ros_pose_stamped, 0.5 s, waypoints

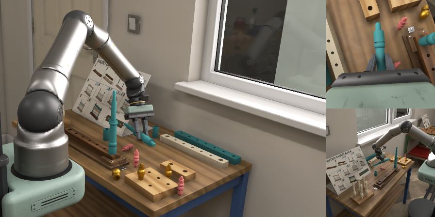R 542 133 72, -12 -43 -90, -97 25 1, 24. Base. Camera -441 -921 657, 68 66 -31, 71 -70 7
pose: {position: {x: 0.5416, y: 0.1335, z: 0.0716}, orientation: {x: 0.598, y: -0.769, z: 0.134, w: 0.184}}
gripper: {position: 0.0244}
base: {forward: 0.0000, left: 0.0000, turn_left: 0.000}

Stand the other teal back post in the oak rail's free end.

pose: {position: {x: 0.4856, y: 0.2244, z: 0.1203}, orientation: {x: 0.714, y: -0.697, z: -0.069, w: 0.004}}
gripper: {position: 0.0000}
base: {forward: 0.0000, left: -0.0002, turn_left: 0.000}
